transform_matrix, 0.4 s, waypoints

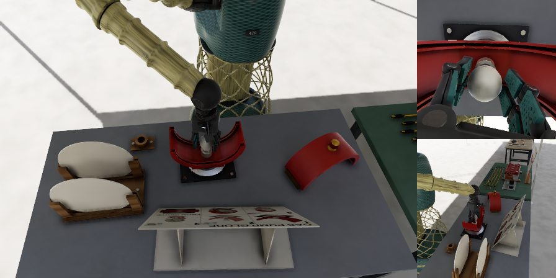R 675 -266 123, 0 0 -100, -30 -95 0, 55. Camera 1211 -341 913, -57 9 -82, 14 99 1
matrix: 0.955 -0.298 -0.002 0.675 -0.298 -0.955 0.000 -0.266 -0.002 0.001 -1.000 0.123; gripper: 0.055

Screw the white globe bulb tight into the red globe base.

matrix: 0.953 -0.304 -0.002 0.675 -0.304 -0.953 0.000 -0.265 -0.002 0.001 -1.000 0.123; gripper: 0.036
